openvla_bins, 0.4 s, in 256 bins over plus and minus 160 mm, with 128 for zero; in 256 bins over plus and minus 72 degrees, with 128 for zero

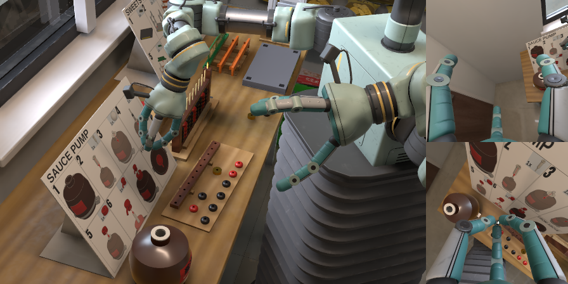R -141 2 1279, -37 82 44, 16 -41 90, 9, tips 0 -12 146, 11 6 147, -11 6 146. L 86 -14 855, -95 26 17, -1 -58 82, 142, tips 0 82 147, 71 -41 147, -71 -41 147. Base. Camera 1079, 6 -77 -63

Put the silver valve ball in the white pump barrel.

138 170 98 132 136 118 0 128 128 128 128 128 128 128 128 128 128 128 128 128 128 128 255 128 128 128 128 128 128 128 128 128 128 128 128
